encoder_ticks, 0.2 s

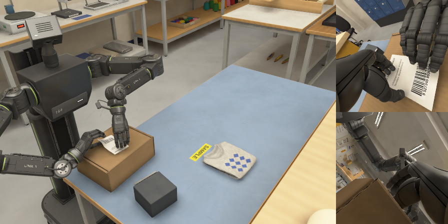R joints 88 59 -118 114 33 50 26, 399 -52 134, 11 91 -40, -18 41 89, 16, tips 12 24 105, 18 53 105, 4 52 106, -10 53 102, -23 55 92. L joints 96 32 -92 118 68 -64 54, 461 -10 122, -4 -1 -100, -79 62 2, 43, tips 12 -11 104, 18 -68 105, 3 -67 105, -11 -68 102, -23 -70 91. Torso joints 618. Base. Camera 1257 -591 882, -56 63 -55, 77 64 -4
3048,2714,706,3347,2425,2618,2343,16,12,24,105,18,53,105,4,52,106,-10,53,102,-23,55,92,3137,2417,1004,3388,2820,1316,2664,43,12,-11,104,18,-68,105,3,-67,105,-11,-68,102,-23,-70,91,618,0,0,2048

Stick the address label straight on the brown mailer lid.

3048,2714,706,3347,2425,2618,2343,16,12,24,105,18,53,106,4,52,105,-10,53,102,-23,55,92,3137,2417,1004,3388,2820,1316,2664,43,13,-12,104,17,-67,105,3,-67,105,-11,-68,102,-23,-70,91,618,0,0,2048
